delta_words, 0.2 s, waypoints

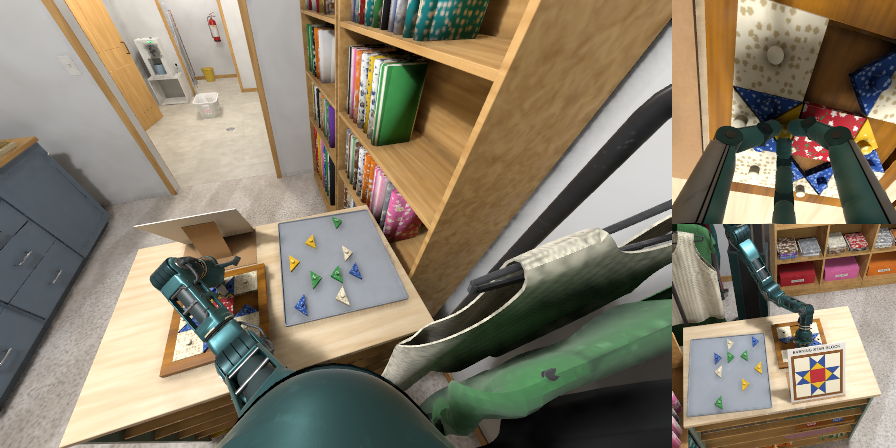R -384 691 350, 0 100 0, -1 0 -100, 11, tips 0 -13 152, 12 7 152, -12 7 152. Base. Camera 1571, 0 72 69, 100 0 0

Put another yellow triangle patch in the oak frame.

R up 1 tipaway 0 open 3t500498499i502501499m498501499 B500500500
